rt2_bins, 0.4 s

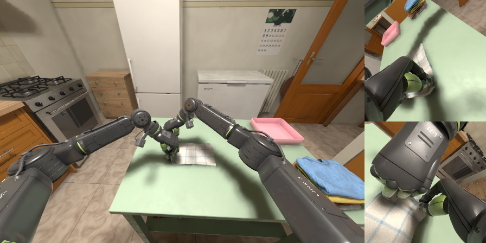R 571 67 857, 1 -1 -100, 1 100 -1, 0, tips 16 38 125, 22 50 126, 7 51 126, -13 47 122, -28 49 109. L 470 66 857, -1 2 -100, -5 100 2, 0, tips 14 -43 125, 21 -49 125, 5 -52 126, -12 -47 122, -28 -48 109. Base. Camera 111 3 1308, 81 2 -58, 2 -100 0

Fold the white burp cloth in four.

0 128 124 131 128 128 128 255 128 128 128 128 128 128 128 128 128 128 128 128 128 128 128 128 124 131 128 128 128 255 128 128 128 128 128 128 128 128 128 128 128 128 128 128 128 128 128 128
